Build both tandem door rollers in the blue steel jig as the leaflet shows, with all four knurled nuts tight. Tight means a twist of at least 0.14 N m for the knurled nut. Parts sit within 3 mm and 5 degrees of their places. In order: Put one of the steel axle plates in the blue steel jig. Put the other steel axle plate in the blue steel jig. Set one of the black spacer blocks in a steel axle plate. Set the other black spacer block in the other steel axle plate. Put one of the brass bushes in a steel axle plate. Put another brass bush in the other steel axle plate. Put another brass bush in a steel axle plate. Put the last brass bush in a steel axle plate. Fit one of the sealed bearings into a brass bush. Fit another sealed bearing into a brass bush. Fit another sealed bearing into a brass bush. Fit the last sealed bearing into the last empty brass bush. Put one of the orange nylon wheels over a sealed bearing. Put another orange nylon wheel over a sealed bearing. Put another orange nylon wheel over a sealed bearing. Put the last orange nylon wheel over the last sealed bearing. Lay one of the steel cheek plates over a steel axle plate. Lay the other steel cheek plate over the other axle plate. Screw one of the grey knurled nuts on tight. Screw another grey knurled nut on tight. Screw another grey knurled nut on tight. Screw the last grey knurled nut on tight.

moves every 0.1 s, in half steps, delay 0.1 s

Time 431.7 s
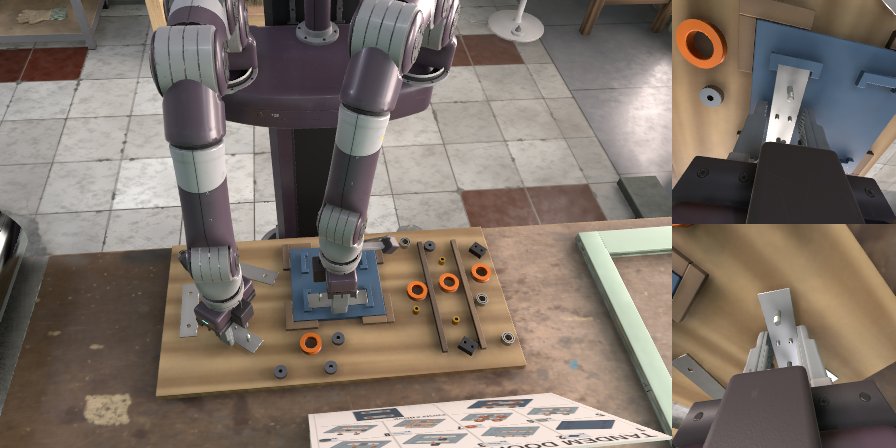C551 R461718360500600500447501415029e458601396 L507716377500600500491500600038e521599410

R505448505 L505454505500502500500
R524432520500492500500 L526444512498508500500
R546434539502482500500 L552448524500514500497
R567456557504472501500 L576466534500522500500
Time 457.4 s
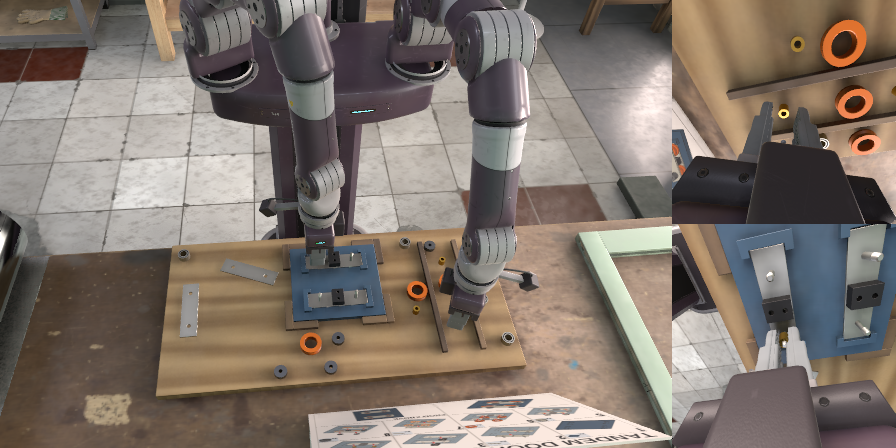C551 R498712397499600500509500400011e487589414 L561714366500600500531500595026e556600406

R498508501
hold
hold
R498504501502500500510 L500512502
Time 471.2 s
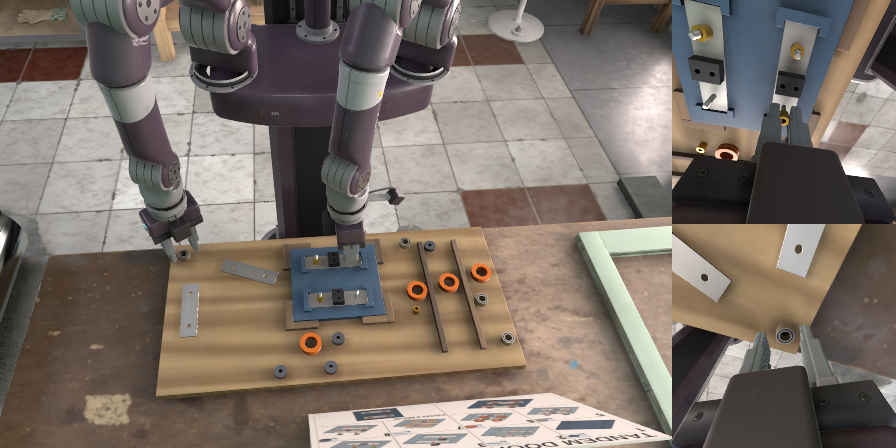C551 R433713401500600500419500442036e435587410 L513711398507600501491500600011e520589421

L503506503500500510500
L504508501498500508500
L504510501
L503510503500500502500
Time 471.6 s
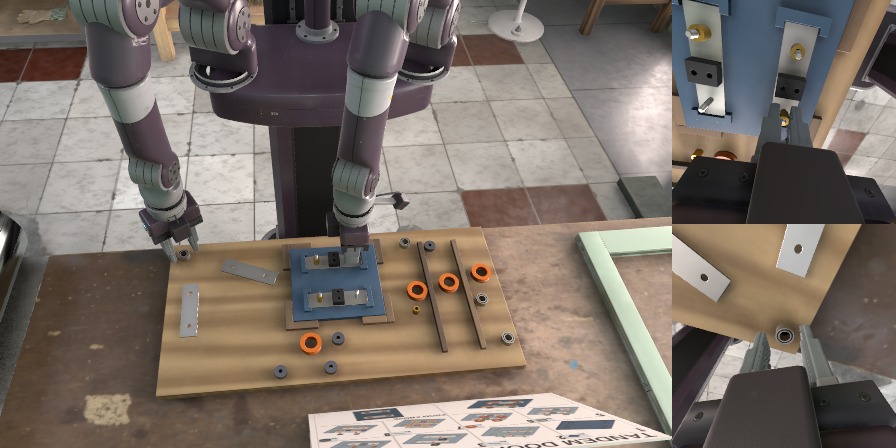C551 R433714401500600500419500442036e435587410 L513713398501600500491500600011e522590419

L501506502
hold
hold
L501500502500500500510
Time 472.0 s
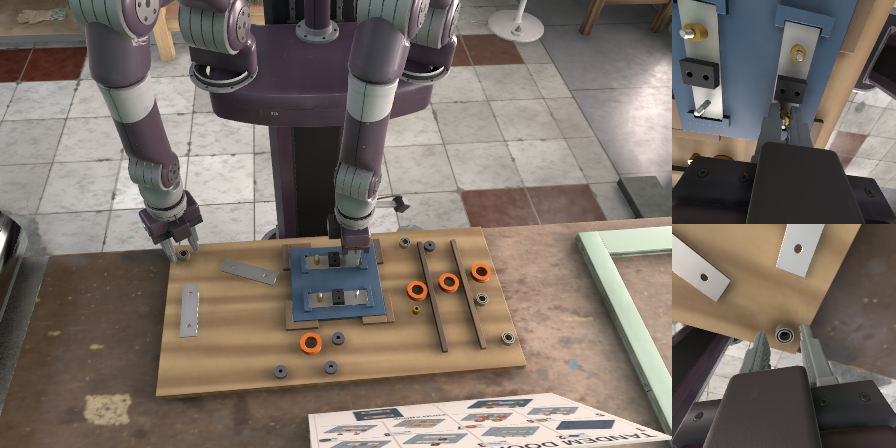C551 R433714401500600500419500442036e435587410 L513715398500600500491500600011e523591418

L501500502500500500509
hold
hold
L501494502
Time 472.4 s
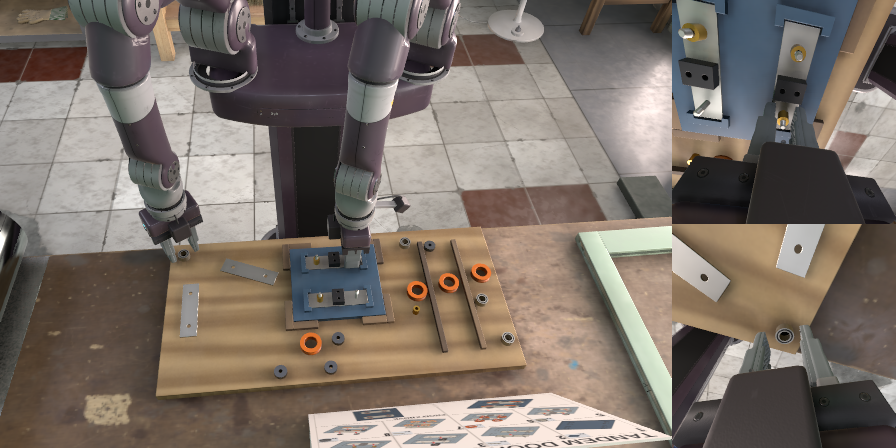C551 R433714401500600500419500442036e435587410 L513715398500600500492500600020e523591418

L501476502
L507458497500496500500
L523452481500484500500
L544458463500470500506
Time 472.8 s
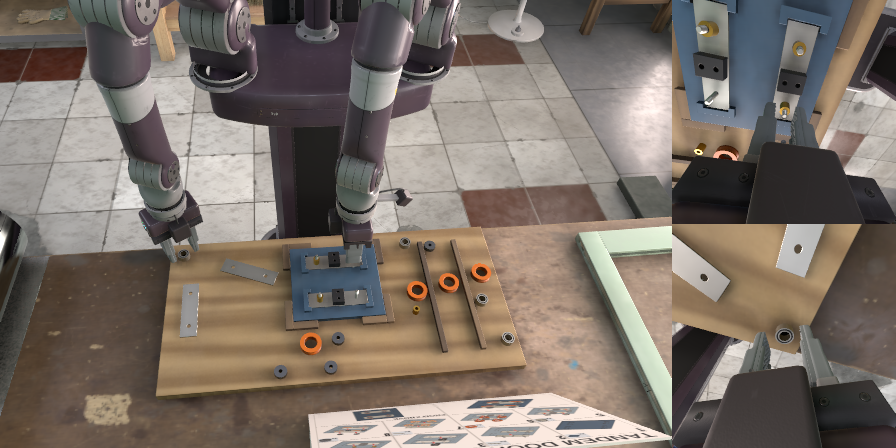C551 R433714401500600500419500442036e435587410 L515709397500600500489500599020e524587420

L561474449500454500500
L571492441500444500500
L572504437500440498500
L572510437500438498500
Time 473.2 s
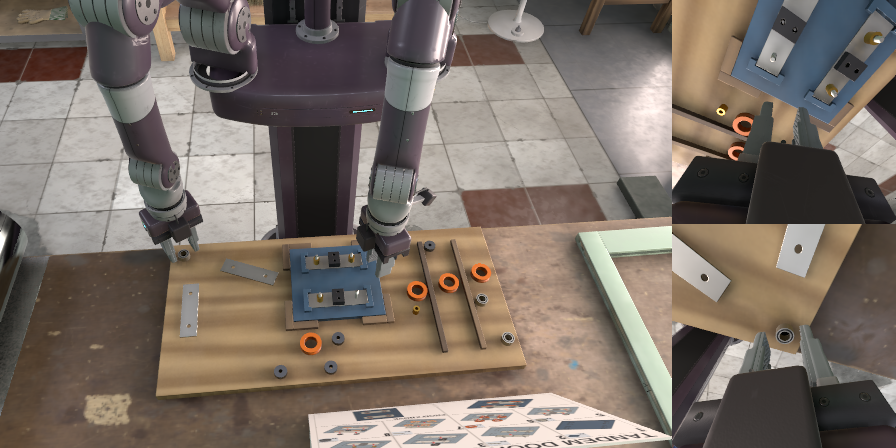C551 R433714401500600500419500442036e435587410 L527705386499600500455499589026e534585418

L567526442499438498500
L561538449499442498500
L545540463498456500500
L528532478498470500500
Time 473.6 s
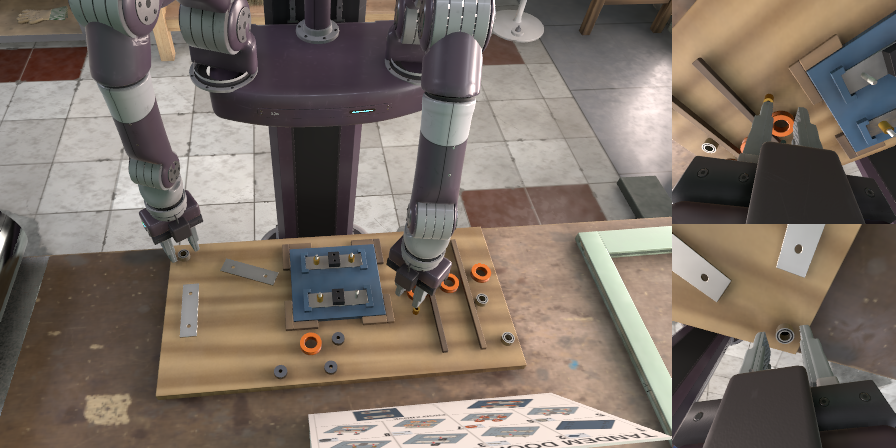C551 R433713401500600500419500442036e435587410 L541711373500600501422499562026e543593410

L512516491498484500500
hold
hold
hold
